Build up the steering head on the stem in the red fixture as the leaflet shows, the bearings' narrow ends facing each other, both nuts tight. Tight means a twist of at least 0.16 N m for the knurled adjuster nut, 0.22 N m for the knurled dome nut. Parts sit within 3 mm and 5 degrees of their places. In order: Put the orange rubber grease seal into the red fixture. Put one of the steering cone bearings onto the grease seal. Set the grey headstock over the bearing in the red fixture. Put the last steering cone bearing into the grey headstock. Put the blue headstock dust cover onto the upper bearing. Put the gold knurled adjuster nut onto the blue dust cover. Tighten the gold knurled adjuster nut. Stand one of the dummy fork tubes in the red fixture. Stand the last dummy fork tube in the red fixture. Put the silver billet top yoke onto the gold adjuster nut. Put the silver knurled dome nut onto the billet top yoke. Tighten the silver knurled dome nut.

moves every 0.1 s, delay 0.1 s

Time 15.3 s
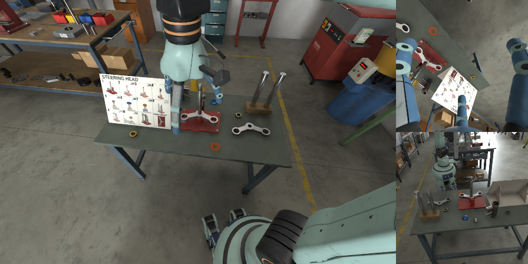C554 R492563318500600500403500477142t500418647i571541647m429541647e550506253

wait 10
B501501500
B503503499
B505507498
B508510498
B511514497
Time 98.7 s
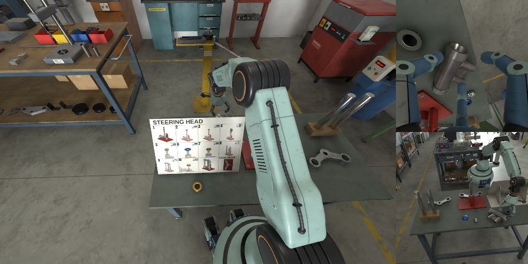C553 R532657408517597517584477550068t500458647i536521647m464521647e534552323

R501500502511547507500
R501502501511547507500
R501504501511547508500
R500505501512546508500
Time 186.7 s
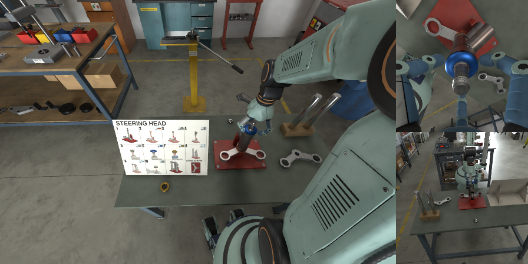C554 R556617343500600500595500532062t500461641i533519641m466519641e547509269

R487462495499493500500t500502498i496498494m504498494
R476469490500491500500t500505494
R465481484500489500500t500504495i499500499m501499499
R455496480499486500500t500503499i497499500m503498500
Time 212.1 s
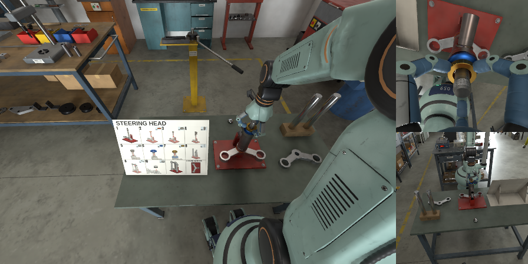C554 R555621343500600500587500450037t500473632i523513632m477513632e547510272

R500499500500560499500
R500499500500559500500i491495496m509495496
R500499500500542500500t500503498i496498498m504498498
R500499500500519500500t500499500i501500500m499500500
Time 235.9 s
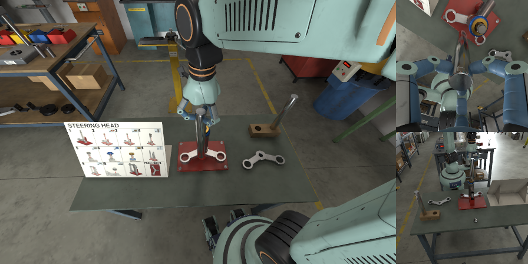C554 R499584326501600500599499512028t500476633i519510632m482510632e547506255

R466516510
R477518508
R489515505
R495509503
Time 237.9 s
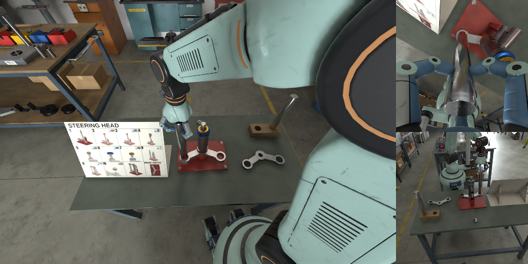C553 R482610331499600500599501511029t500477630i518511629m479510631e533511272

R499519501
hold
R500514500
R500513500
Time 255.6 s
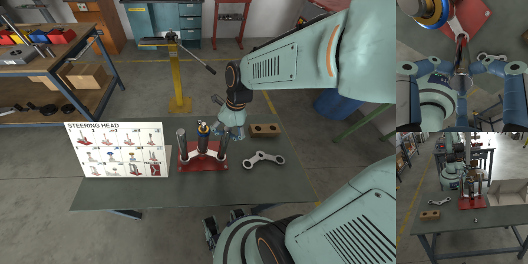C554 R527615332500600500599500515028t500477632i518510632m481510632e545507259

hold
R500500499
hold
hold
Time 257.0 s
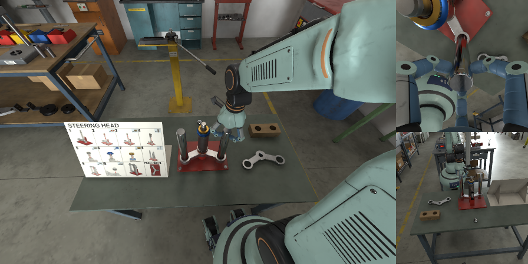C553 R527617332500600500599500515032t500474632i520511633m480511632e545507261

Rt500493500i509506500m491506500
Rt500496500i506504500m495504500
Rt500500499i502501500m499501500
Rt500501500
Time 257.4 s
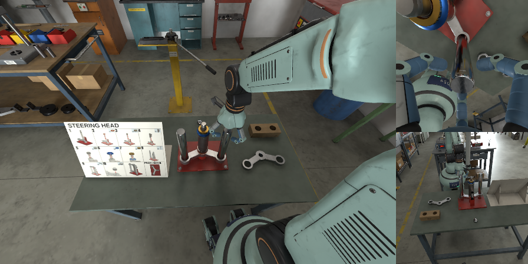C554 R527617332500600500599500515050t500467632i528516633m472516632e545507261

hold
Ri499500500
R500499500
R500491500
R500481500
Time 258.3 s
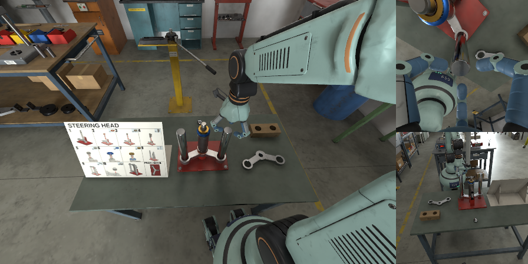C553 R530606332499600501599500514048t500468632i528516633m472516632e546506254

R544495507499506499500t500496508i509505512m492505512
R551508508500509499500t500491511m492505511
R551522507500510499500
R548532507500511499500
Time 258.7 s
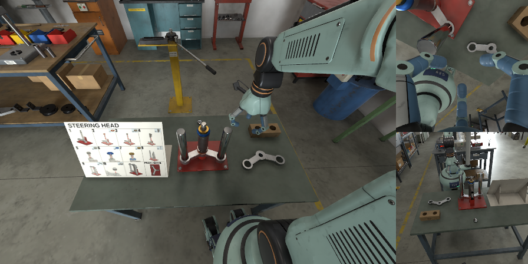C553 R547604335499600500600501505063t500464640i535521643m465520642e546506255

R543539506500511499500
R539544506500512499500
R536549505500512499500t500499500
R532551504500512499500
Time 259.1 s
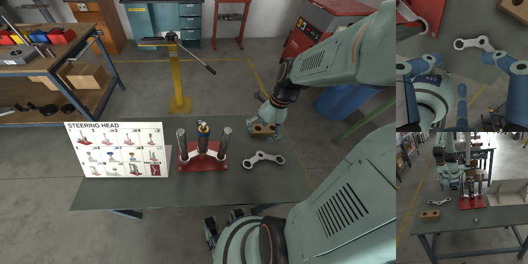C553 R568623338499600500599501486068t500459644i537521644m463521644e550510272

R528552503500511499500
R525553503500510499500
R522554503501509499500
R518554502501508499500
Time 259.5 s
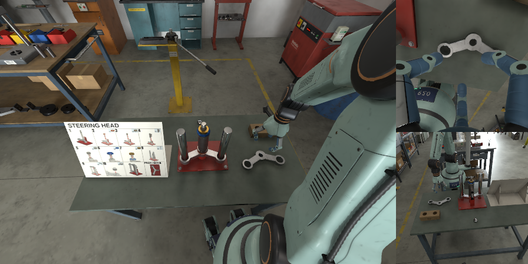C554 R580645339499600499596501470068t500458644i537521644m463521644e558518290

R513549501501506499500
R509541501501504499500
R504529500
R501519500
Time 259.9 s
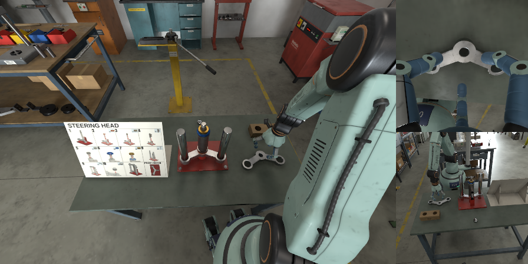C554 R585664340500600500593500463068t500458644i537521644m463521644e564527302

R500509500
hold
hold
hold
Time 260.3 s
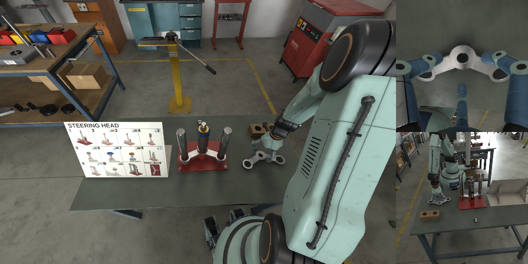C554 R585668340500600500593500463068t500458644i537521644m463521644e564529303

R501511499499501500500
R502521499499502500500
R501523500
R500520500t500503496i496497494m505497494
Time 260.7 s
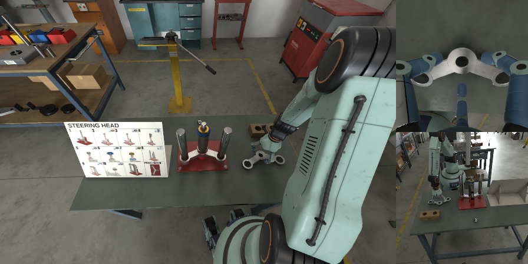C554 R586673339500600499592500461068t500458644i537521644m463521644e566532306

R500517500t500505494
R500514500t500505494i496498494m504498494
R500509500t500504495i496498494m503498494
Ri496498494m504498494
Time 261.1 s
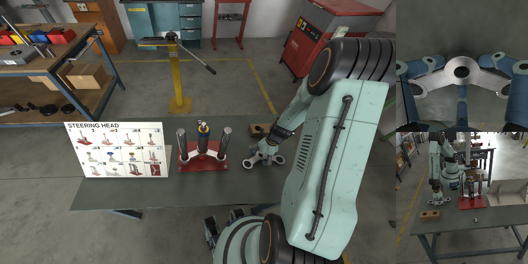C554 R586680340500600499592500461057t500463638i532518638m469518638e568537311

Rt500502498i496498496m504498496
Rt500502498i500500501m504498498
Rt500499502i498499500m501499500
Rt500509500i486492494m511493495
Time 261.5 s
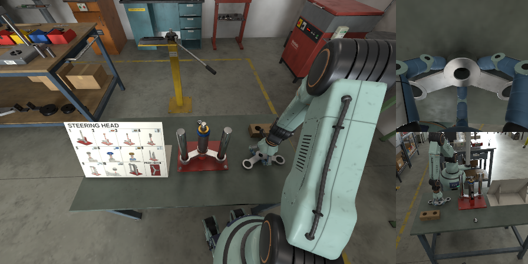C554 R586681340500600499592500461052t500465636i531518635m473516633e568538312

Rt500519494i475486484m521488487
Rt500526488i470483478m528484479
R500498500m527485480
R500488499i471483480
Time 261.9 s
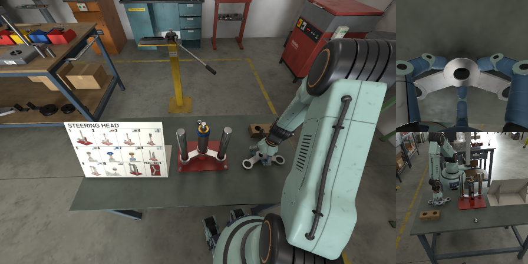C554 R586681339500600499592500461047t500468637i528516634m474515632e568538312

R498475498t500523488
R494461495500501499500
R489451491
R485446489
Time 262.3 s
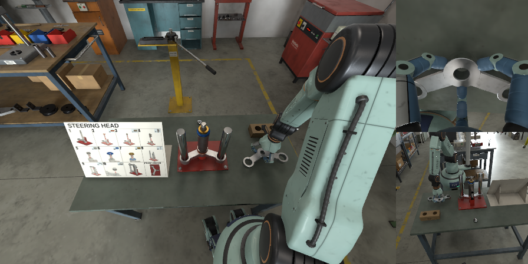C554 R584669338500600500592500461047t500467637i528516634m474515633e565531305

R482447488499501500500
R480448488
R478446488499502501500
R477447488
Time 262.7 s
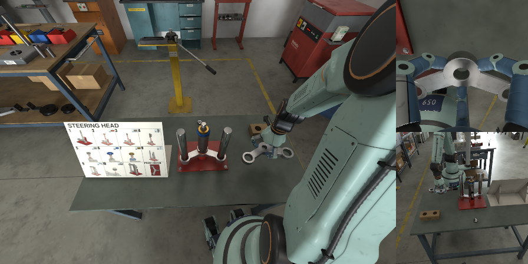C554 R575643332500600500591500459047t500467637i528516634m474515632e553513281

R476449489499501500500
R474450490499501500500
R472450490498502500500t500524487i472484481m527486481
R470451491
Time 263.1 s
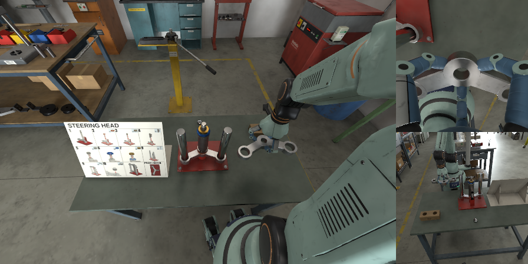C554 R564621328501600500590499457047t500467637i528516634m474515633e546507260

R468452493499501501500
R465454495499502501500
R463456497
R460458500499501501500
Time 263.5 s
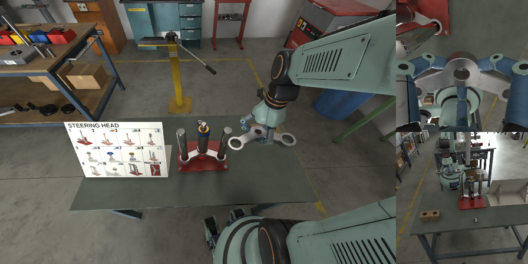C553 R551604325501600499589499455047t500468637i528516634m474515633e545506248

R458462502499501501500
R454467506499502501500
R450473510
R448483516499501501500
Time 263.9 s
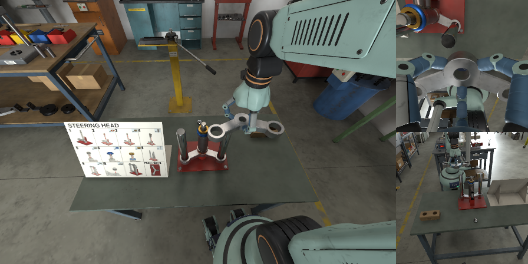C553 R530588327501600499588499453047t500468637i528516634m474515633e549505246

R448493520
R453506523
R459515523500501501500
R470519519
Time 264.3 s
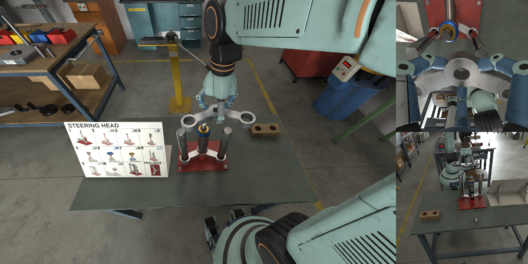C554 R512588335501600498588498453047t500468637i528516634m474515633e546506256

R480520514t500524487i472483482
R489516509
R494510504
R498504501
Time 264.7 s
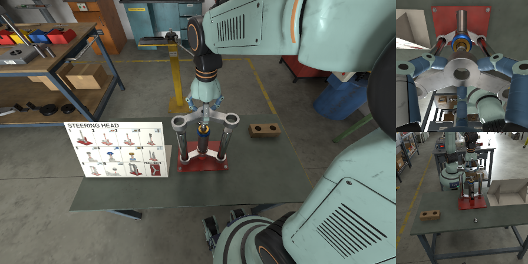C554 R505596341501600498588499452047t500468637i528516634m474515633e541509266

hold
R500499500
hold
R500500500
R501508500500500501500
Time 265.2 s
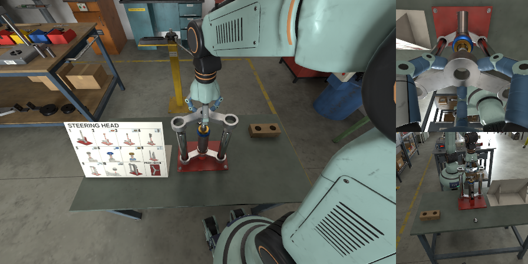C554 R504597341500600499588499452047t500468637i528516634m474515633e541509267

R501516500501500502500
R501518499
R501516499
R501513499
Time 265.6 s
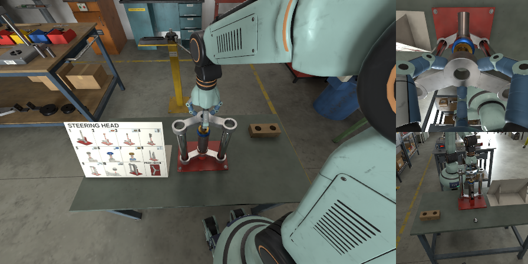C554 R504604341498600500588501452047t500468637i528516634m474515633e540509268

R500513500
R500516500t500524486i472484483m527486482
R500518500
R500515499
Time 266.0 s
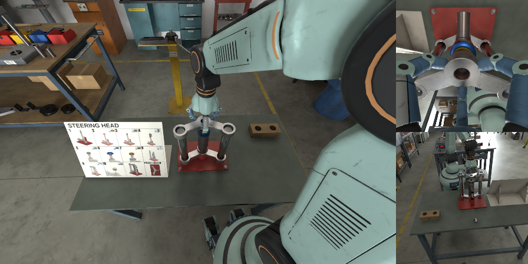C554 R504610341499600500588501452047t500468637i528516634m474515633e539510270

R500511499
hold
R500501500
R500499500
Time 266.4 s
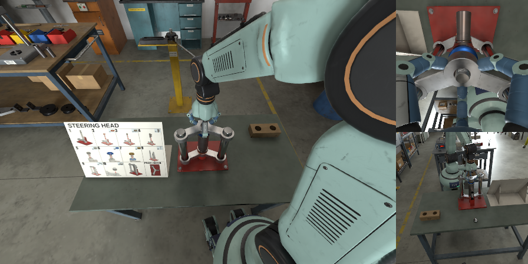C554 R504616341498600500588501452047t500468637i528517634m474515632e538511273

hold
R500500500t500519492i478487489m521489488
Rt500507498i492495498m508496497
Rt500499501i500500502m500500501
Rt500496504i502501504m498501501
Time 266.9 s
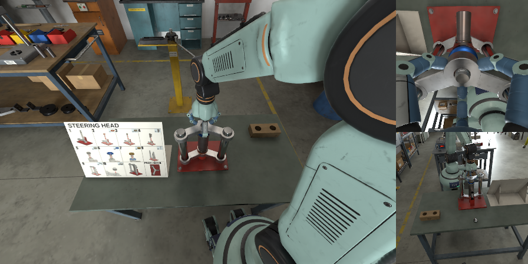C554 R504616341498600500588501452048t500467637i528517634m474516633e538511273

Rt500495505i503502506m496502503
Rt500493505i506503508m491505509
Rm491505510
Rt500496501i502501501m496502505
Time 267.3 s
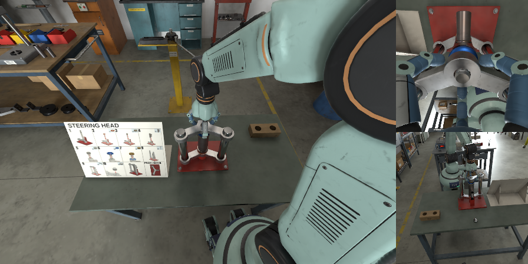C554 R504616341499600500588501452063t500460643i534520642m467520639e538511273

Rt500500499
Rt500501498
hold
hold
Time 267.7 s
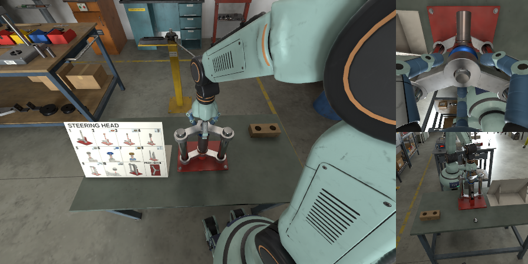C554 R504616341498600500588501452065t500460642i535520642m465520642e538511273

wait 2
R500497500501499500500
R500487500
R500477502500497500500t500503498i496497494m505497494
R500470509500489500500t500506494
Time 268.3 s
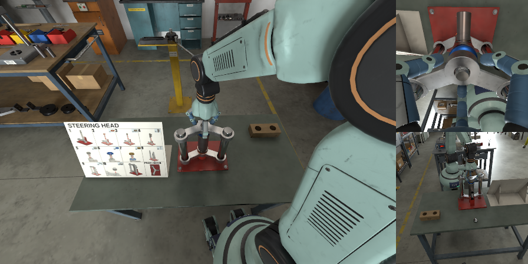C554 R504613341498600500588502453065t500460642i535520642m465520642e539510271

R500467519500480500500i496498494m504497494
R499479531500474500500t500503496i496498495m503498495
R498493542500469500500t500501498
R498511548500461500500
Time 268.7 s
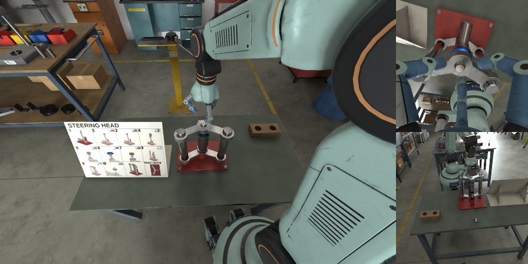C553 R504601351498600500599502483051t500466636i528516634m471516634e537513277

R498524548501455500500t500501498i500500499
R498533544502452500500t500503499i498499499m503499499
R498537540502450500500t500507499i491495495m510495495
R498540536501449500500t500501499i501500500m500500499
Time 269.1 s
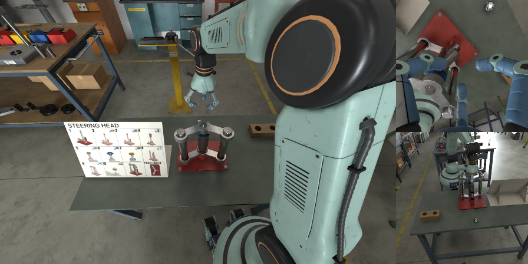C554 R504612371499600500587501549047t500468634i527516632m473516632e532523295

R498542533501450500500m497501501
R498544530501450500500t500497499i505503502
R498546529502450501500
R498549528502450501500
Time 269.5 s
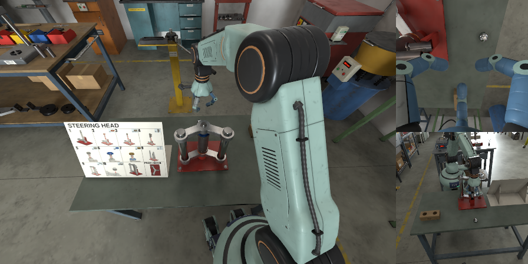C554 R503628383500600499538501592046t500468633i527515632m473515632e529533307

R499553528501450500500
R499555527501454500500
R498555524501461500500
R498549518501471500500
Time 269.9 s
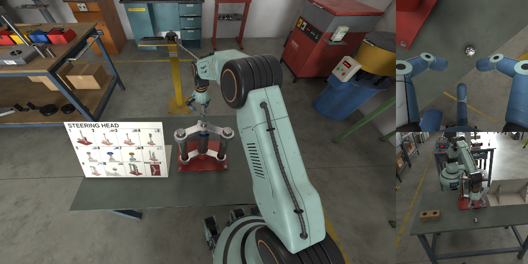C554 R503650395500600499467501594048t500468633i528516632m472516633e526551320

R499539513501483501500
R500528507501492501500
R500518504
R499508501501500500500
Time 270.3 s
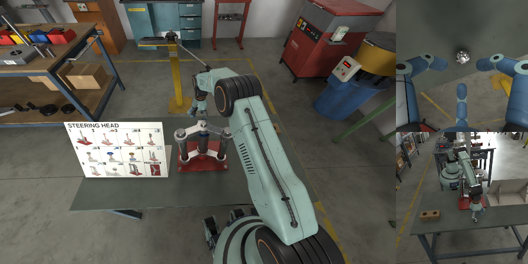C554 R503668402499600499440500580048t500468633i528516632m472516633e524567328

hold
R500500500
hold
R500501500
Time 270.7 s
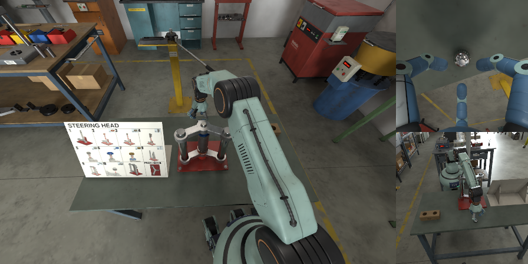C554 R502670402499600500440500580048t500468633i528516632m472516633e524567328

R500508502
R501515503500500499500
R501517502
R500517501
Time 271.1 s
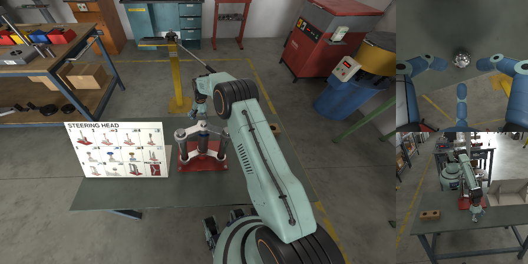C554 R503674403500600500440500580048t500468633i528516632m472516633e524571329

R500516500
R500516500t500505500i496497500m504498500
R500514500
R500511500t500504500m504498500
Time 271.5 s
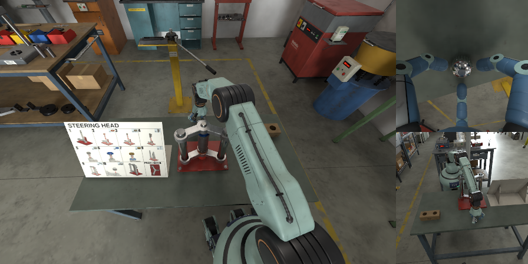C554 R503681403500600500440500580044t500470633i526515632m474515633e523575330

R500507500t500506500i496498500m504498500
Ri496498500m504498500
Rt500505500i496498500m504498500
Rt500498500i500500501m504498500
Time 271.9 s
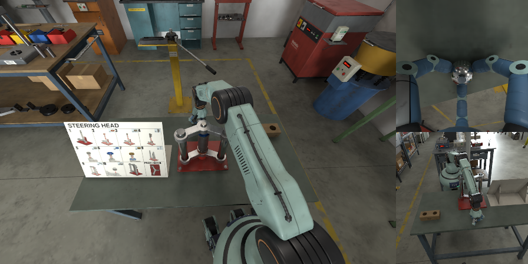C554 R503683403500600500440500580034t500476633i522513632m478512633e523577331

Rt500499499i498499499m502499499
Rt500503497i494497496m505497496
R500498500500499500500i493496496m506497496
R500487499500497500500i495497497m505497497
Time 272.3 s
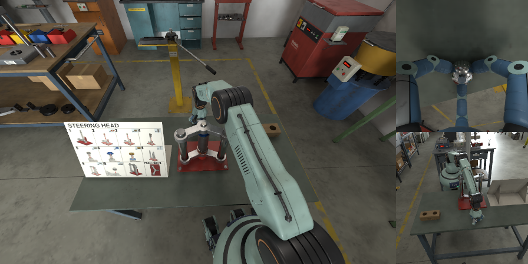C554 R503683403500600500440500580032t500476632i521512632m480511632e523577331

R500474498500493500500i494497497m505497497
R500459493500484500500t500505498i493496497m507497497
R501449487500474500500
R501444482500465500500i492495496m508496496
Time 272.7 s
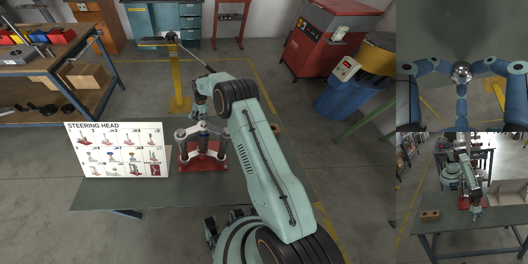C554 R503667400500600501423500564031t500476632i520512632m480511632e524563326

R500442479500459500500t500506497i491495495m509495495
R500443477499455500500t500507496i490494494m510495494
R500443475499451499500
R500447474499450499500
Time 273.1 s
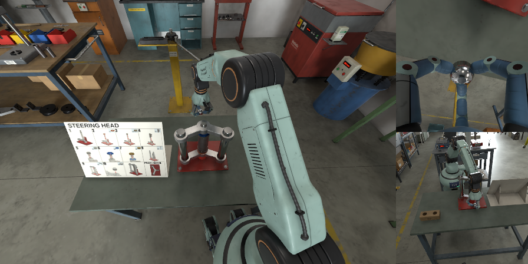C554 R503643390500600501400500503030t500477632i520511632m481511632e527543315

R501447472499449500500
R501450471499450500500
R500451469499450499500
R500451465499449499500
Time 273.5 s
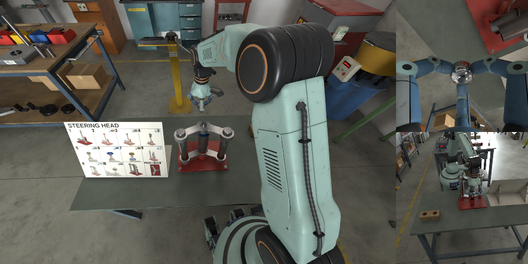C554 R503620377500600501426501433030t500477632i520511632m481511632e530527300

R500453463499451500500
R500455459499453500500
R501459456499457500500
R501465452499462500500
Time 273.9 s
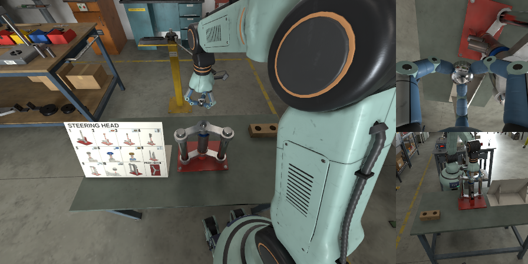C554 R503603362500600501479501402030t500477632i520511632m481511632e534518287

R500475451499469500500
R500490458499479499500
R500503467499489499500
R500510480499495500500
